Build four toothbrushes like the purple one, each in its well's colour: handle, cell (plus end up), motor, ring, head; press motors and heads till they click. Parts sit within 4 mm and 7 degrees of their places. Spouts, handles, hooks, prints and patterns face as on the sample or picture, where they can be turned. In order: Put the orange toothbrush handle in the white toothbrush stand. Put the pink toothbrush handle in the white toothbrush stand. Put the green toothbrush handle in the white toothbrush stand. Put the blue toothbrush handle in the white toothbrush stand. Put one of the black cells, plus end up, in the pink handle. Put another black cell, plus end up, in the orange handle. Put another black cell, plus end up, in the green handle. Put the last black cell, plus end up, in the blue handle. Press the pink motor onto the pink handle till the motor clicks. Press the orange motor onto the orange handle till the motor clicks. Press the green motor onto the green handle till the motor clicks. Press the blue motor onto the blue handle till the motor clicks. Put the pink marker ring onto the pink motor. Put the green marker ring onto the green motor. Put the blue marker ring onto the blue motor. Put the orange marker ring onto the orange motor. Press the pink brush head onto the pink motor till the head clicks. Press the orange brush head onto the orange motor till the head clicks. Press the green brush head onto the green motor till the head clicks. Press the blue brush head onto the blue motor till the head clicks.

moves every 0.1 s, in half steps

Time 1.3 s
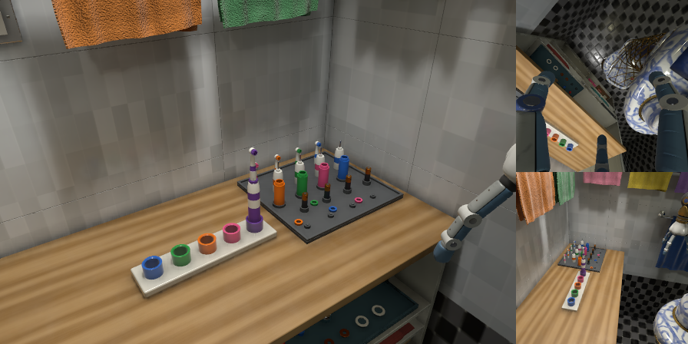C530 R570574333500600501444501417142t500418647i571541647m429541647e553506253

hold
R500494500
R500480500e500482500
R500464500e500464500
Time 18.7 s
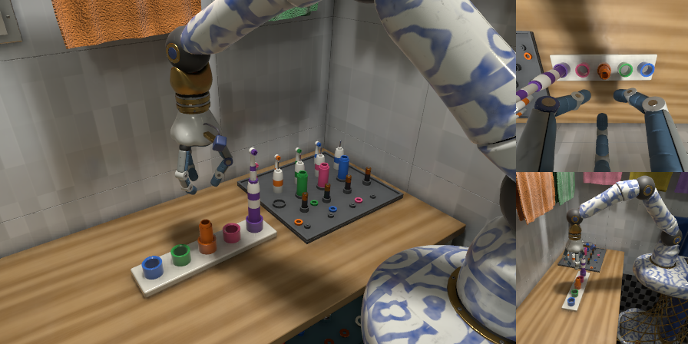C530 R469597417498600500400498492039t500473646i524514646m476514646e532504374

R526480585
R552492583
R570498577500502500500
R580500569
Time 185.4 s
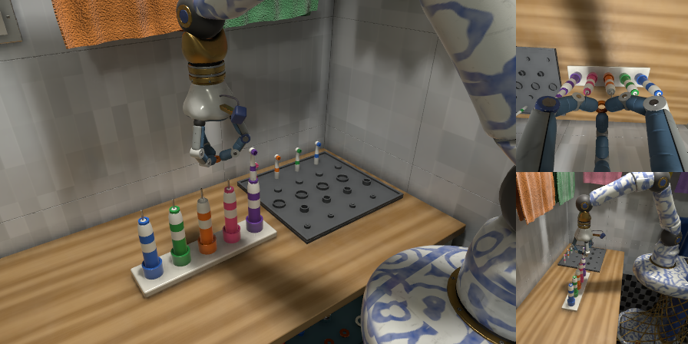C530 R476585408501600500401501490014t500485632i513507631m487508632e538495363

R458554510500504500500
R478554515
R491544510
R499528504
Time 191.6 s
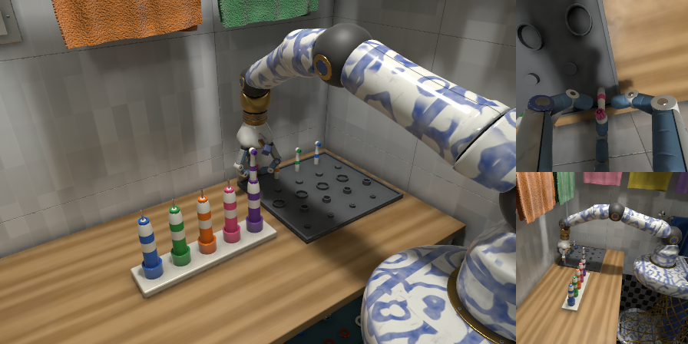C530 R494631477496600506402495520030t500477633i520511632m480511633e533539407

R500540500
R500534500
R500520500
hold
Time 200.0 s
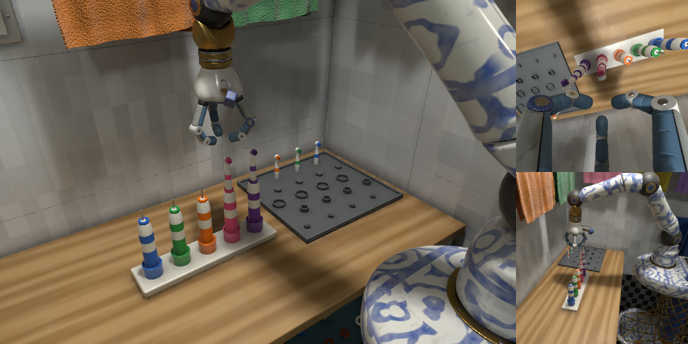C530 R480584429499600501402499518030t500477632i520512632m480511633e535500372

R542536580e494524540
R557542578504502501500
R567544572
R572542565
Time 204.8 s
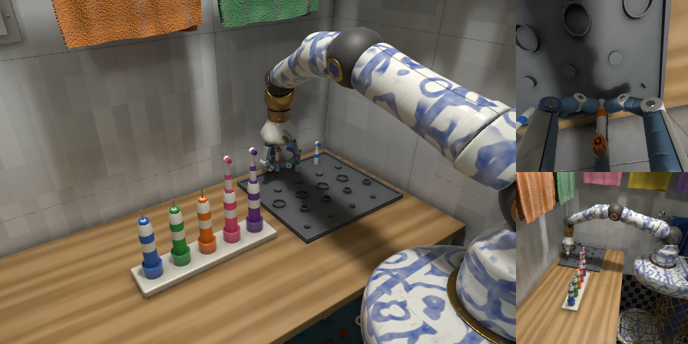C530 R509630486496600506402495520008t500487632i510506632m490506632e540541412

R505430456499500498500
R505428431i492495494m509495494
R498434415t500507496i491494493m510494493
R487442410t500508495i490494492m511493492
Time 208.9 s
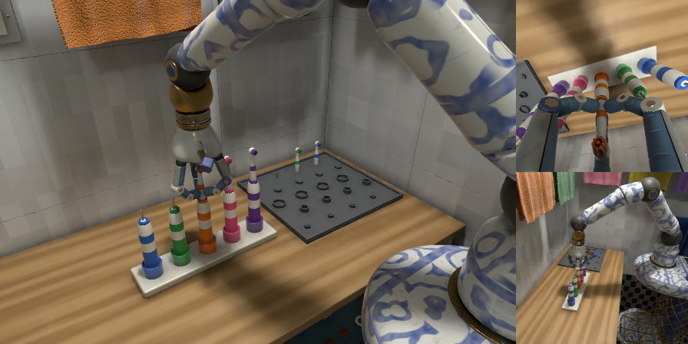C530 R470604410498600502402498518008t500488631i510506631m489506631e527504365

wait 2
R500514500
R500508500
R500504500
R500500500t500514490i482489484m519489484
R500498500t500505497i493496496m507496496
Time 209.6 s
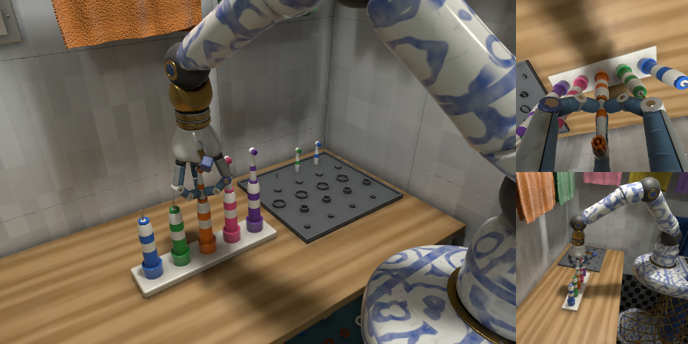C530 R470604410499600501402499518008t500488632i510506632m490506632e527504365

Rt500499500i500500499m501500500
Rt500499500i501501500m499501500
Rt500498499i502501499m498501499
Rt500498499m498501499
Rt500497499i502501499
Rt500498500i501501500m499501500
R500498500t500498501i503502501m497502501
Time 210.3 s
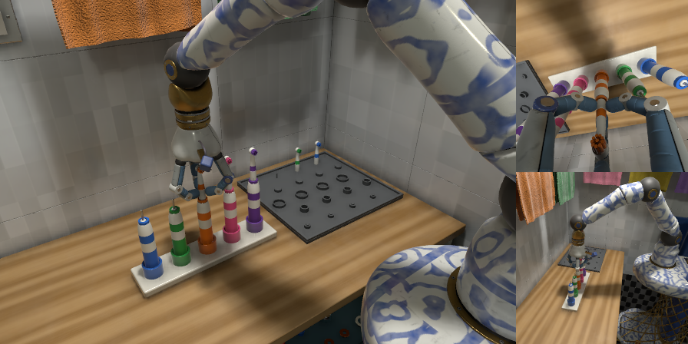C530 R470604410499600501402499518015t500483631i513507631m487508631e527504365

R500484500t500494501i507504501m493504501
R500464500t500494501i507504501
R502440499i505503501e514484485
R500424500
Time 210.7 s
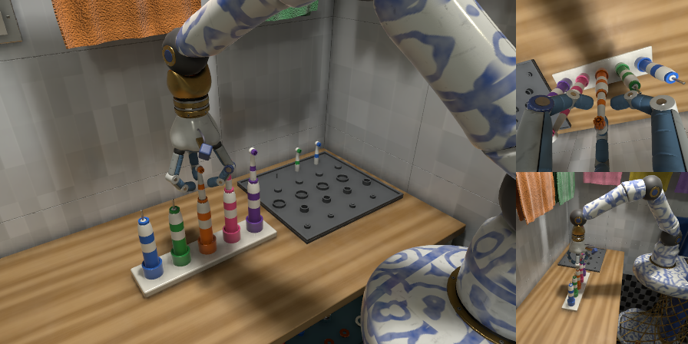C530 R470598410499600501402499518028t500478632i519511632m481511632e530501363

R495424503
R494436515
R491460537
R494482558
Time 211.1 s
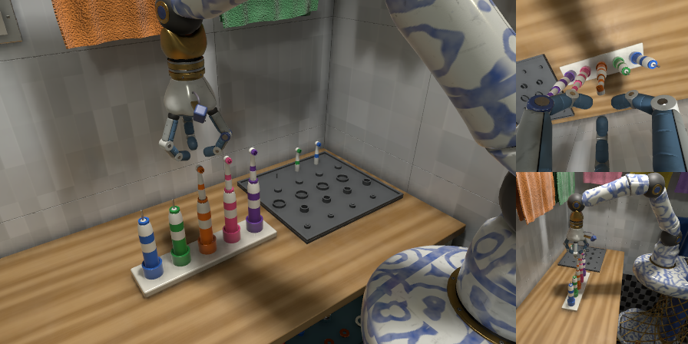C530 R469583412499600501402498518030t500477632i520512632m480512633e531500364

R514504578
R538520588502500500500
R557528586
R567532578
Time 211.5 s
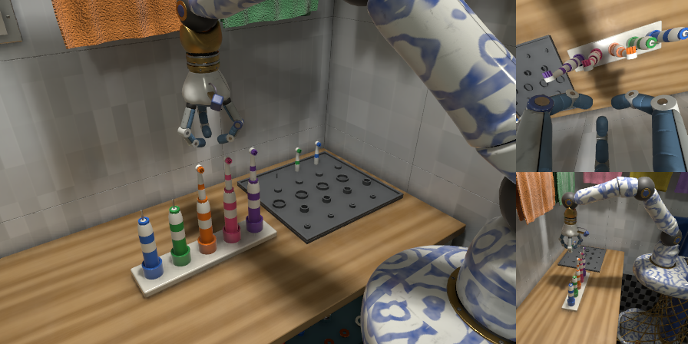C530 R476586432499600502402499518030t500477632i520512632m480512633e531504374

R574534574502502500500
R580534569
R581532565502500500500
R581532565504500501500e519504530
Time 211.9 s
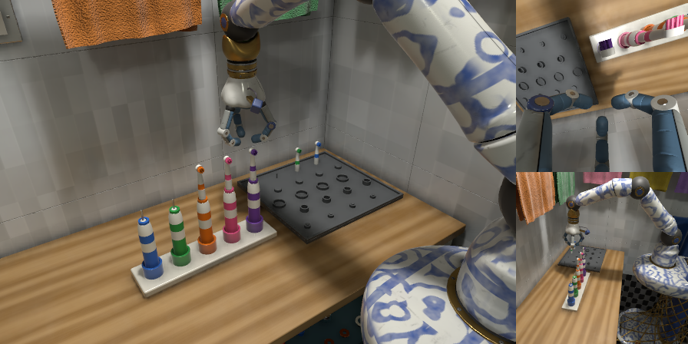C530 R492593447498600503402498519030t500477632i520512632m480512633e536505382

R583534564e517506531
R584534562
R583534564
R581532565502502500500
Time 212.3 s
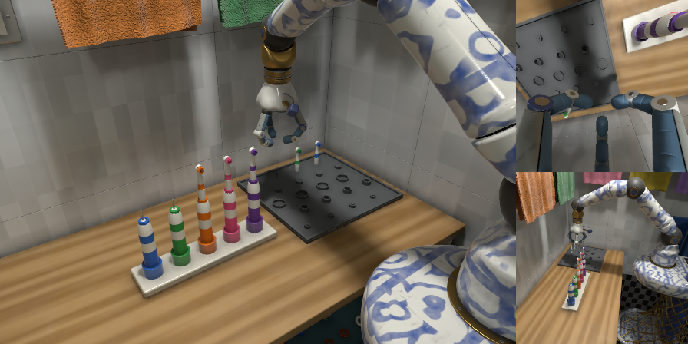C530 R510601462498600504402497519030t500477632i520512632m480512633e541507390

R573532572504502501500
R562534581
R544538589
R526538595502500499500
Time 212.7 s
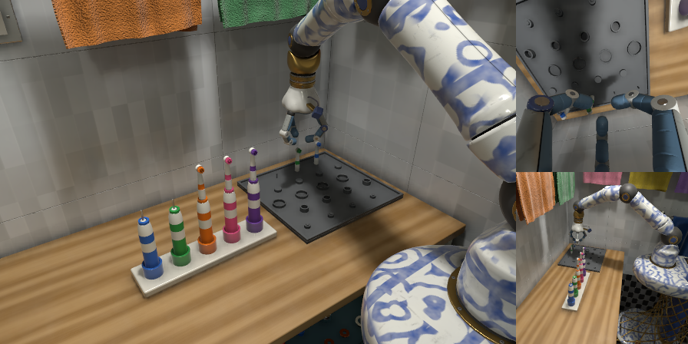C530 R524608479497600505402497520030t500477632i520512632m480512633e546517403

R509542591
R497546578
R493542552
R495534528
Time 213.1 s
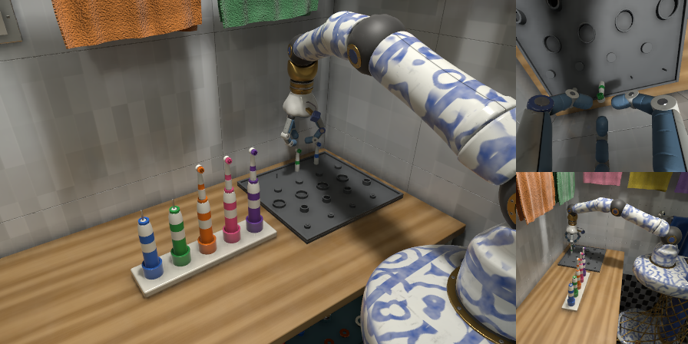C530 R525618496498600505402497520030t500477632i520512632m480512633e549538416

R498518510
R497506503
hold
hold
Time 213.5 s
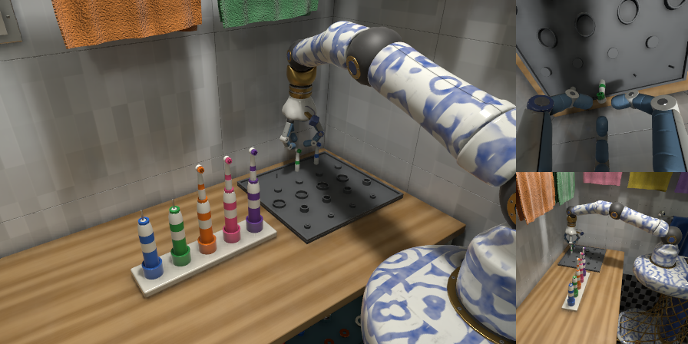C530 R524620497498600506402497520030t500477632i520512632m480512633e549542417

R500512498502500500500
R500528498
R500540498
R500546500
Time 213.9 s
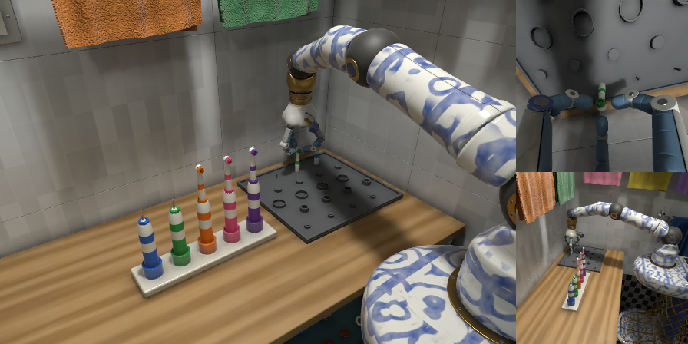C530 R524625497498600507402497520030t500477632i520512632m480512633e549543417

R500546500
R500544500
R500540500
R500534500
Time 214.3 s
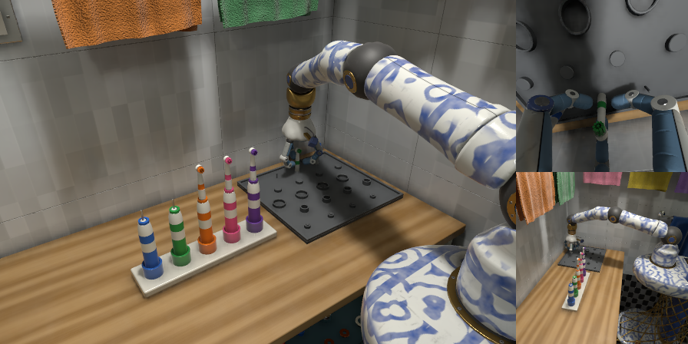C530 R524635497498600507402497520030t500477632i520512632m480512633e548549419

R500520500
hold
hold
Rt500504500i498499500m502499500
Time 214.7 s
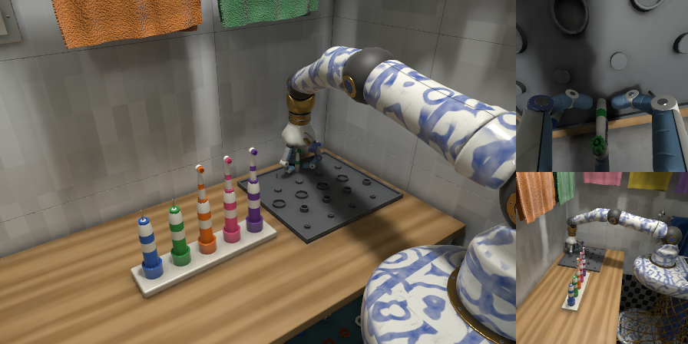C530 R524638497498600507402496520030t500477632i520512632m480512633e548550419

Rt500506500i496497500m504497500
hold
Rt500504500i496497500m504497500
Rt500503500i496498500m504498500
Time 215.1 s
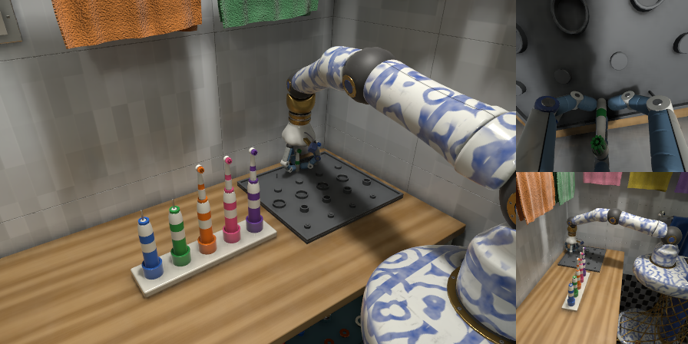C530 R524638497498600507402496520019t500483633i515509633m484509633e548550419

Rt500503500i496498500m504498500
Rt500504500i496498500m505498500
Rt500504500i496498500m504498500
Rt500504500i496498500m504497500
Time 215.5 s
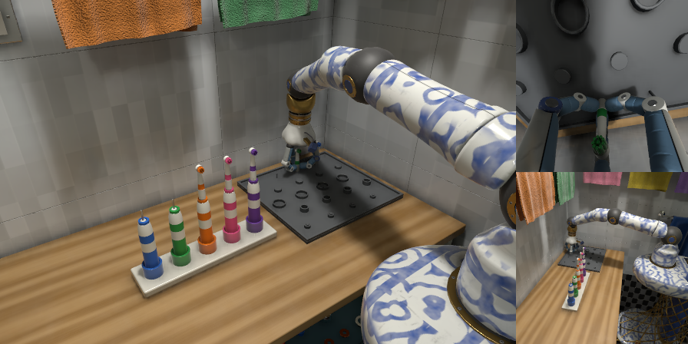C530 R524638497498600507402496520011t500487633i512507633m488507633e548550419

Rt500501499i498499498m502499498
Rt500504496i494496494m507496494
Rt500508494i489494491m511494491
R500498500t500509494i488493491m512493491
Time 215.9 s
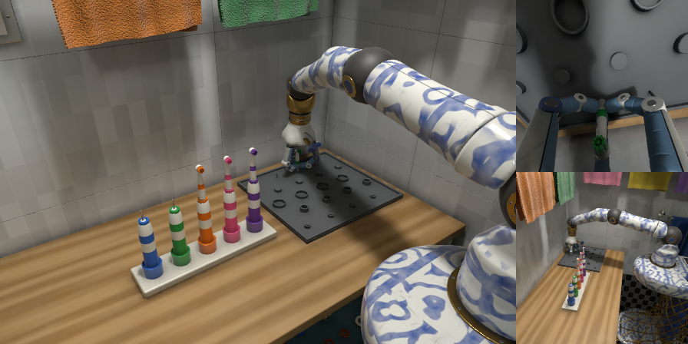C530 R524638497498600507402496520008t500488632i511506631m490506632e548550419

R500488500t500505497i492496495m508495495
R500478500
R500464498
R502454492
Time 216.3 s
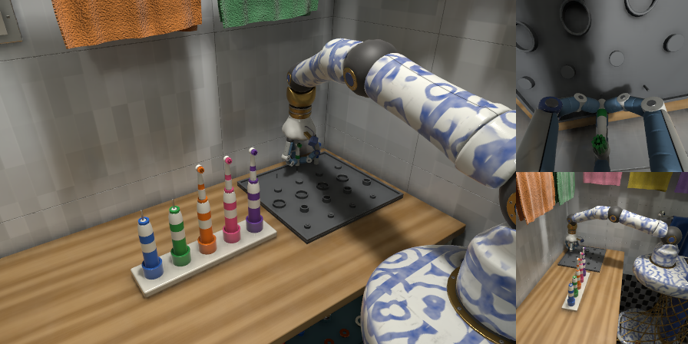C530 R524632497498600507402496520008t500488632i511506632m490506632e548547418

R504446468e486426472
R504442441
R497444419t500506496m508495494
R490450409498500500500t500507495i491495493m509495493
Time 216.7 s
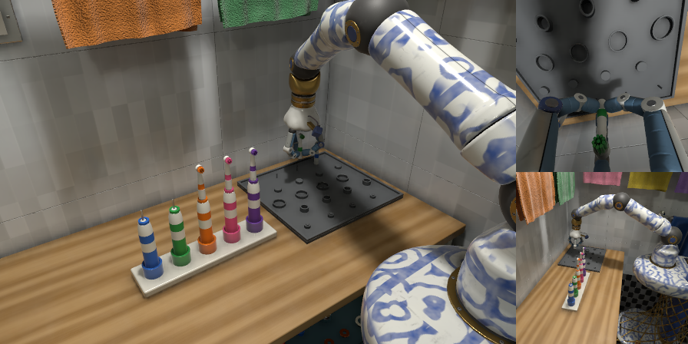C530 R524620483497600507402496520008t500488632i511506632m490506632e545527409

R474454407496500499500i490494492m511494492
R458456411t500508495i489493492
R441458422496500499500
R428458431
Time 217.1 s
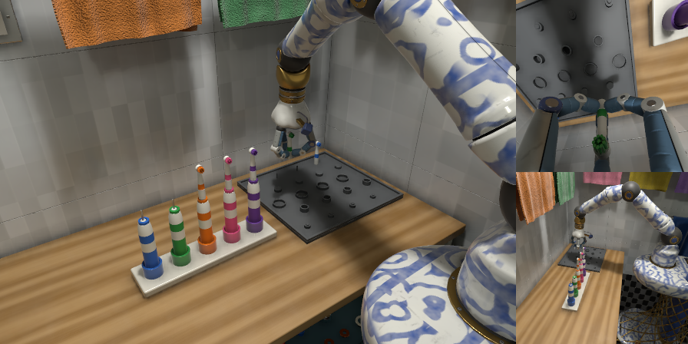C530 R514611465498600506402496520008t500488632i511506632m490506632e542511395

R421460437496498499500
R418460439t500507496i491494494m509495494
R418458439496500499500t500505497i493495495m507496495e470490455
R420458439
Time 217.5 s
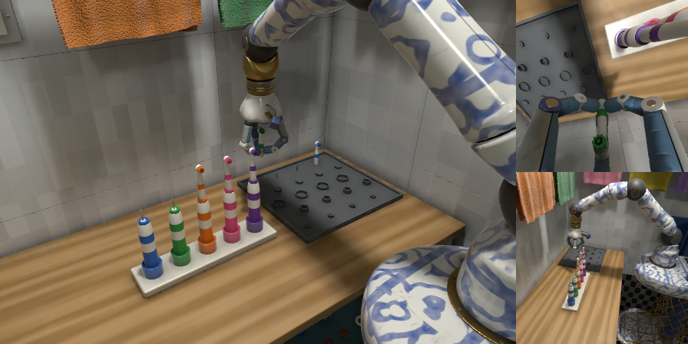C530 R497602451498600504402497519008t500488632i511506632m490506632e536507385

R420460439
R420460441498498500500
R422460440496498499500
R423460438
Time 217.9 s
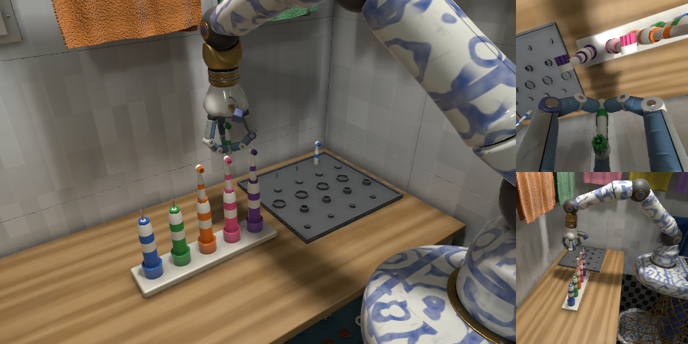C530 R479593437499600503402499519008t500488632i511506632m490506632e531507378

R423458436498500500500t500506496i491495494m508495494
R426458432i492496495m507495495
R431460429498500500500m508495495
R434462426t500507495i491495493m509494493
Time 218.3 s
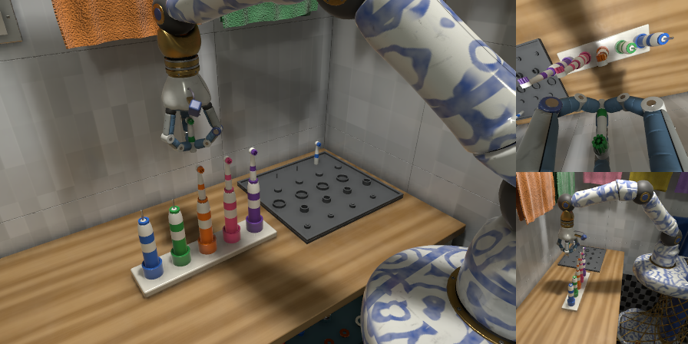C530 R464584422500600502402499519008t500488632i511506632m490506632e526507371

R443470420t500506496i492495494m508495494
R459480418498498500500t500505496i492496495m507495495
R481498425e497486460
R500522440498500500500e503482462
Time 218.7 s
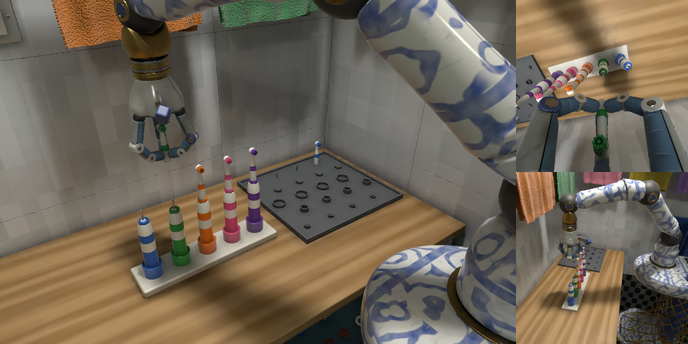C530 R457582405500600501402500518008t500488632i510506632m490506632e524506363

R507546463
R509564482
R505560495
R502542499t500507496i492495494m509495494
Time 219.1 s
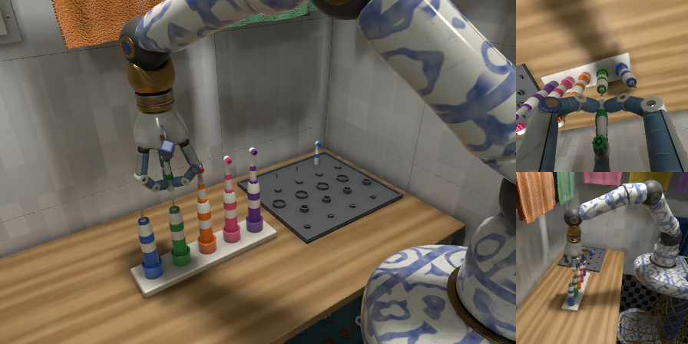C530 R458594401500600501402500518008t500488632i510506632m490506632e523506360

R502520500i491494494
hold
Rt500505497i493495495m507496495
hold
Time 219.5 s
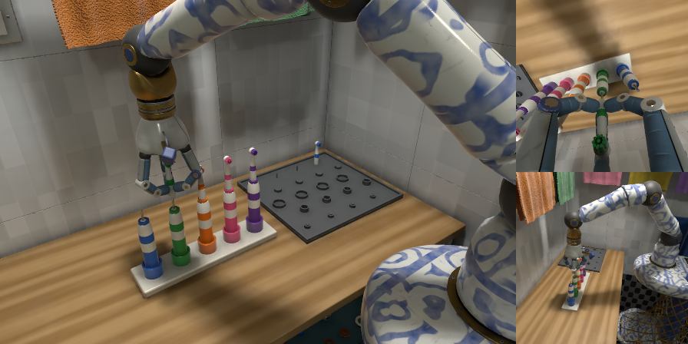C530 R458596401500600501402500518008t500487632i511505632m490506632e523506360

R500500500t500507495i491494493m509495493
R500508500500500502500t500512492i485492488m515492488
R500516500499500504500t500513491i483491486m516490487
R500516502i483490485m517490486
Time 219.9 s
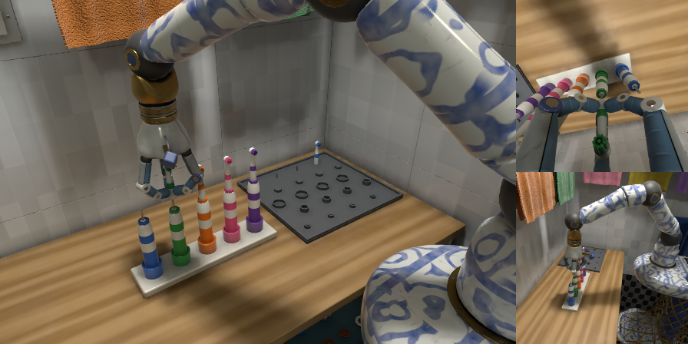C530 R458598401499600500402499518008t500488632i510506632m490506632e523506361

R500514500
R500518500
R500522500
R502520500t500514490i482489484m518489485
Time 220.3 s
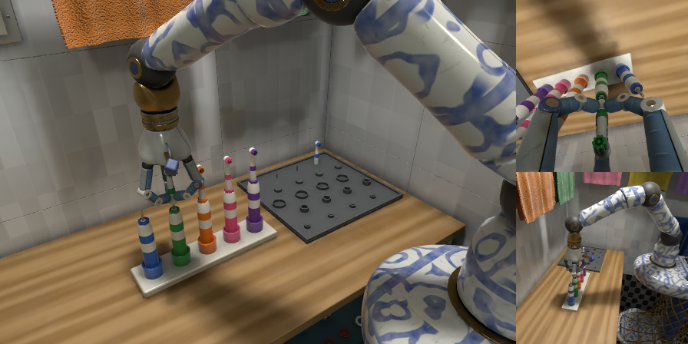C530 R458601401498600500402498518008t500488632i510506632m490506632e522507361

R502522500t500515488i480488481m520488482
R500518500t500517486i478487478m522487479
R500522498t500518486i477487478m523487478
R500526500
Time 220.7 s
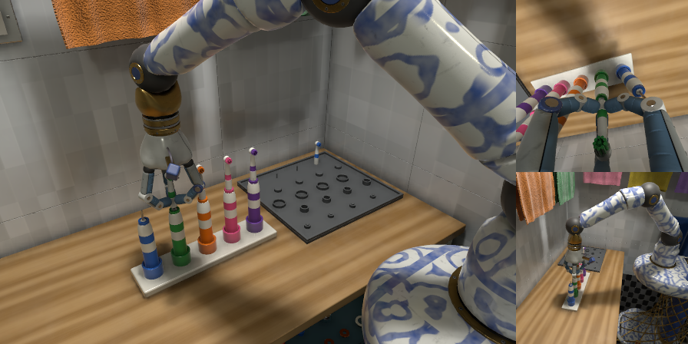C530 R458603401498600500402498518008t500488631i511506631m490506631e522508361

R500530500i477487478m523486478
hold
hold
hold
R500514500
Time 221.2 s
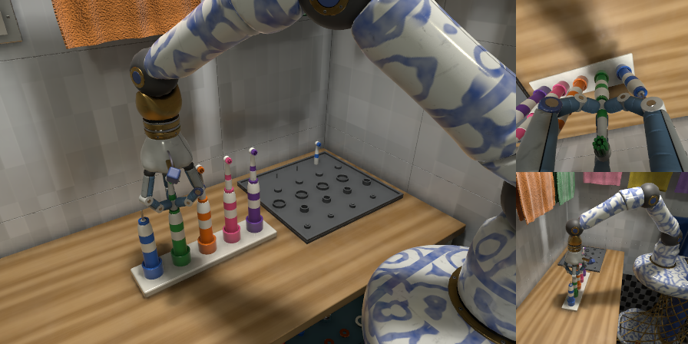C530 R458604401498600500402498518008t500488631i511506631m490506631e521509362

R500508500
R500504500
R500500498t500514490i481489484m519489484
R500498500t500505497i493496496m507496496
Rt500499500i500500499m501500500
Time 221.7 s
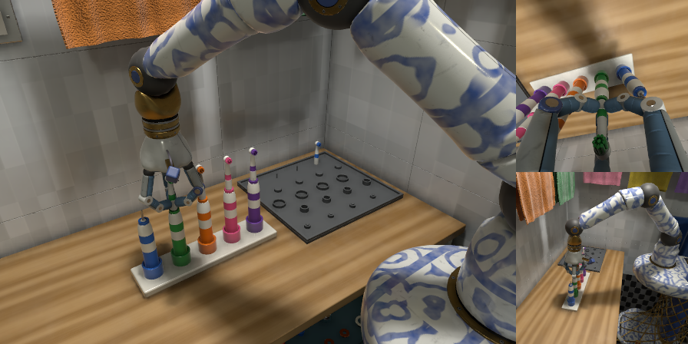C530 R458604401498600500402498518008t500488632i510506632m490506632e522508361

Ri501501500m499501500
Rt500498499i502501499m498501499
Rt500498499m498501499
Rt500497499i502501499
Rt500498500i501501500m499501500
R500498498t500497501i503502501m497502501
R500484498t500493501i506504501m493504501
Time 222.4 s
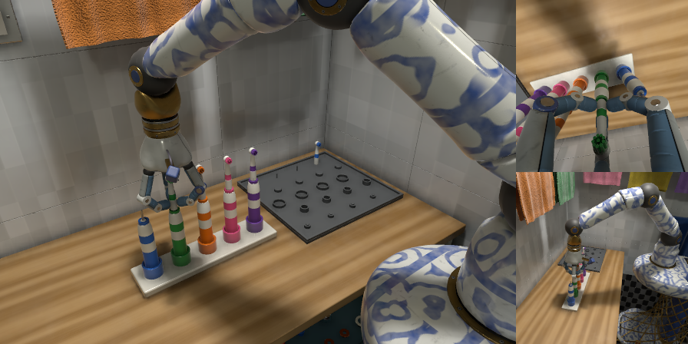C530 R458604401498600500402498518016t500483631i514508631m487508631e522508361

R500466500i506504501
R500442502
R500426502
R499424504
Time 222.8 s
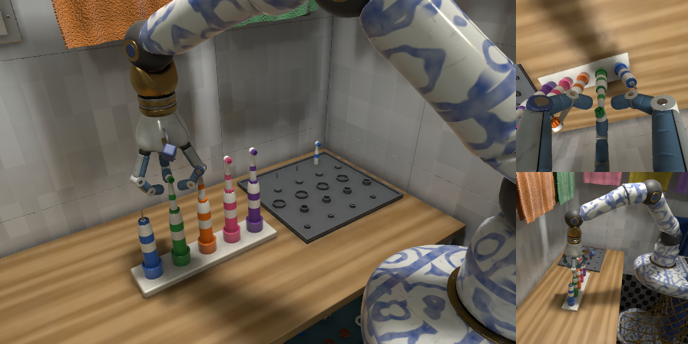C530 R458592401498600500402498518030t500477632i519511632m481511632e525505361

R498434510
R493454529
R495474552502500500500
R515496574e495518530
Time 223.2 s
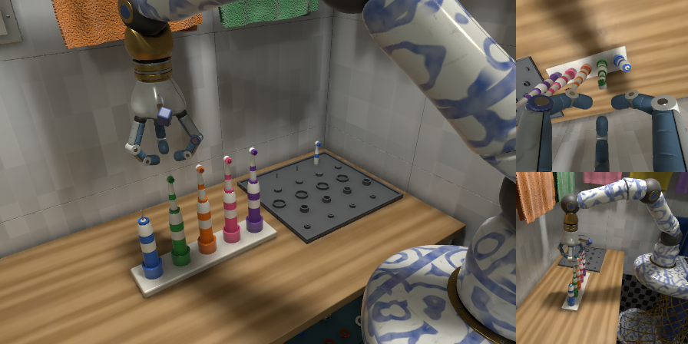C530 R457581408498600501402498518030t500477632i520512632m480512632e525505364

R537510583502500500500
R556518584502500500500
R567524580
R574526574504500501500
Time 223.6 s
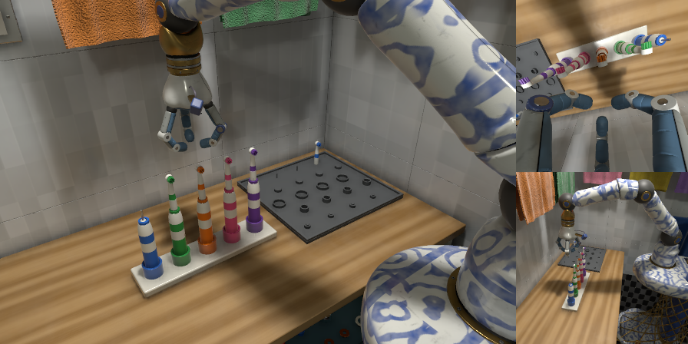C530 R468585426498600502402498518030t500477632i520512632m480512632e528506371

R575526570
R578524567504502499500
R581526565
R581526563504500501500
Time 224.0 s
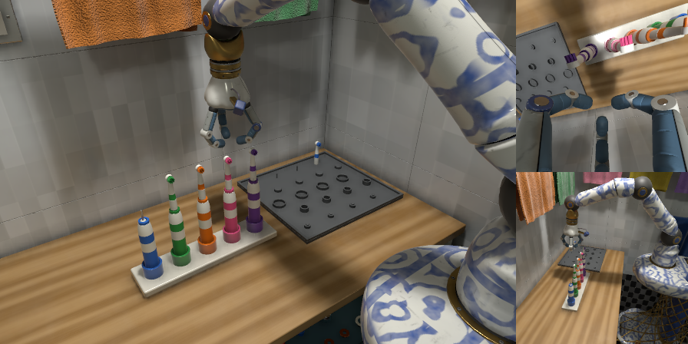C530 R484591441498600504402497519030t500477632i520512632m480512632e534504378

R583524564504500501500e523498524
R584524562
R582526559504502499500
R584526562
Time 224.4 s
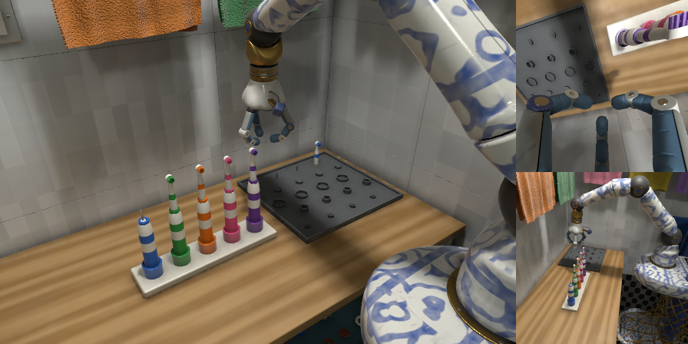C530 R502597455497600507402496519030t500477632i520512632m480512632e539504384

R584526560504500501500
R582526561504500501500
R584526562
R582526561504500499500
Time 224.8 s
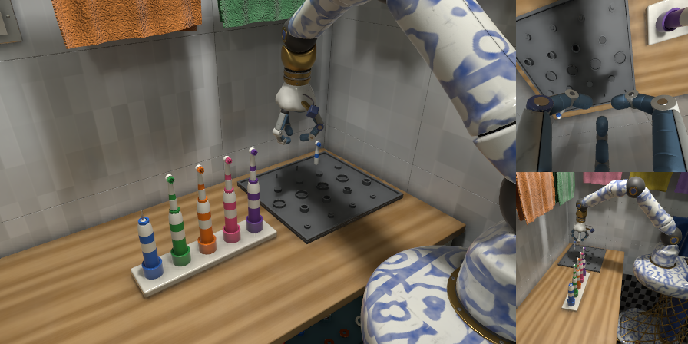C530 R521602469497600509402495519030t500477632i520512632m480512632e546507393

R579526563
R572526569504502501500
R560526581e520548554
R544528589
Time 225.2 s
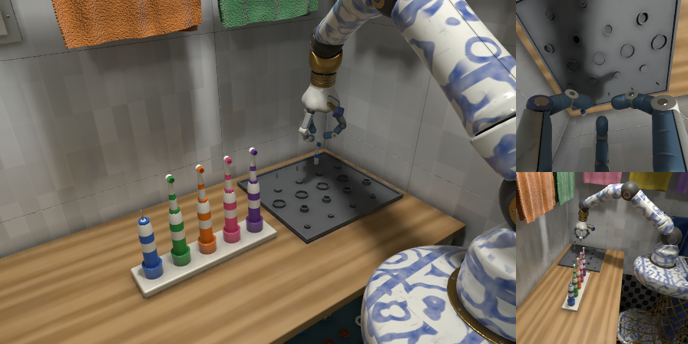C530 R536608484496599511402494520030t500477632i520512632m480512632e552514404

R526532595504500499500
R511536589
R500538576
R496538550
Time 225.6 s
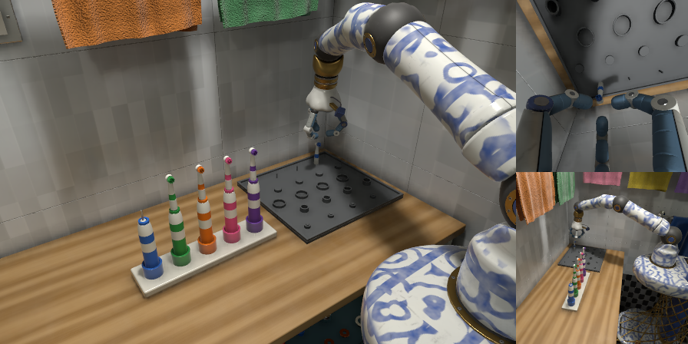C530 R540616503497599512402495520030t500477632i520512632m480512632e556536418

R495532528
R495518511
hold
hold
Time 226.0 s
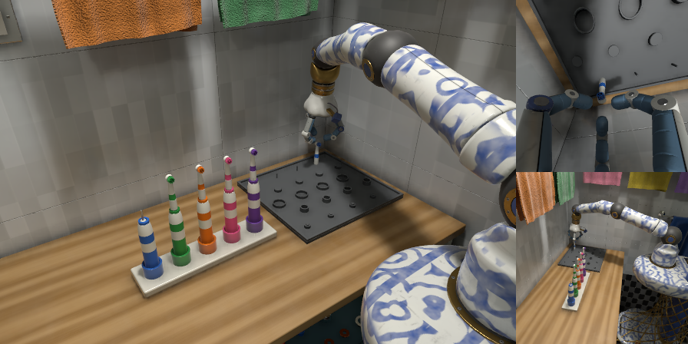C530 R539620507497599512402494520030t500477632i520512632m480512632e557544421

hold
hold
R500512500
R500528500
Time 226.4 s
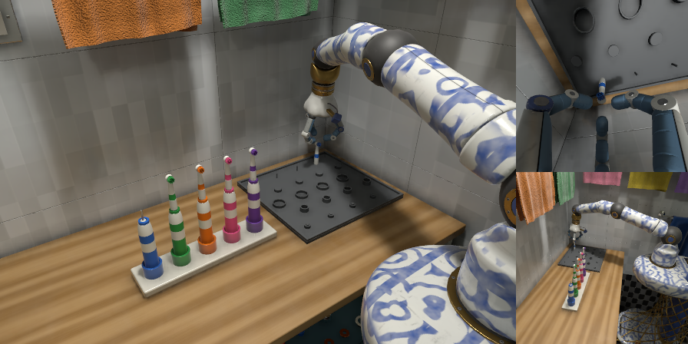C530 R539621507497599513402494520030t500477632i520512632m480512632e557544421

R500540500
R500544500
R502546500
R502546500
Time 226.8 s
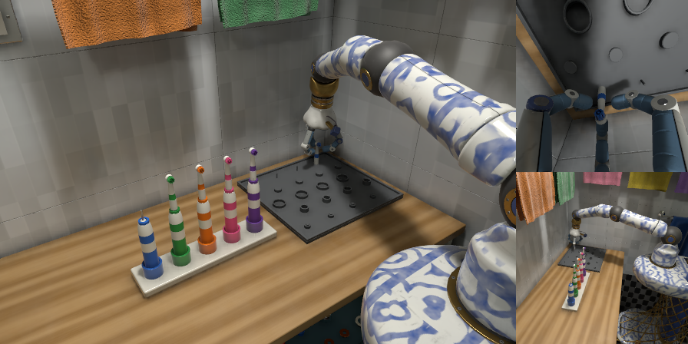C530 R539631507497599512402494520030t500477632i520512632m480512632e557549422

R500540500
R500534500
R500518500
hold
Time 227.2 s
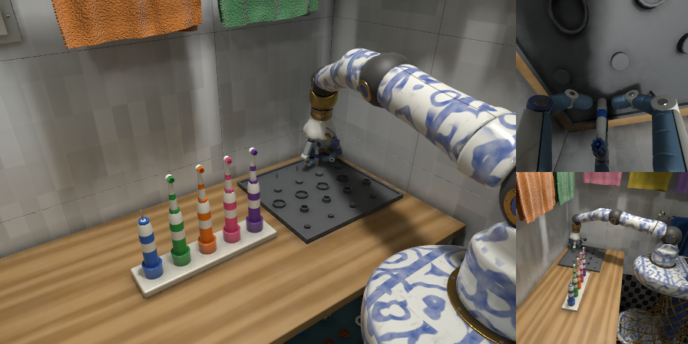C530 R539638507497599512402494520030t500477632i520512632m480512632e557553423

hold
Rt500503500i498499500m502499500
R500500500t500506500i496498500m504498500
hold
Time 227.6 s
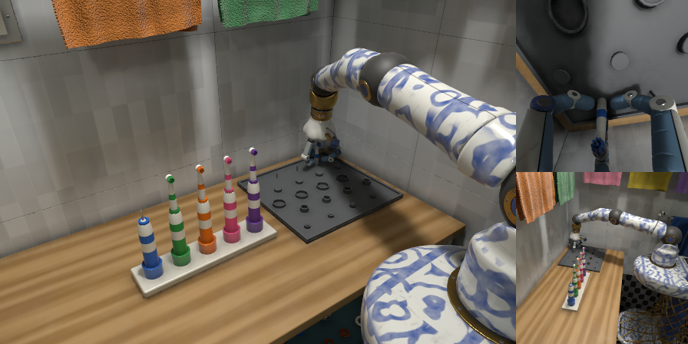C530 R539638507497599513402494520024t500481632i517510632m483510632e557553423

Ri496497500m504498500
Rt500503500i496497500m504497500
Ri496497500m504497500
Rt500503500i496498500m504497500
